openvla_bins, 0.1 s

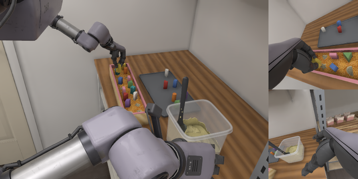R 117 133 524, 0 15 99, 99 13 -2, 96, tips 15 -12 123, 26 105 124, 5 106 125, -16 106 122, -40 102 103. L -80 -127 1187, -2 83 56, -66 41 -63, 9, tips 15 -33 124, 21 -59 125, 5 -57 125, -12 -42 56, -28 -39 51. Base. Camera 698, 3 -83 -56

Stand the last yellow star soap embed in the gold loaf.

128 128 128 128 128 128 255 128 128 128 128 128 128 128 128 128 128 128 128 128 128 128 128 130 130 130 130 130 0 128 128 128 128 128 128 128 128 128 128 128 128 128 128 128 128 128 128
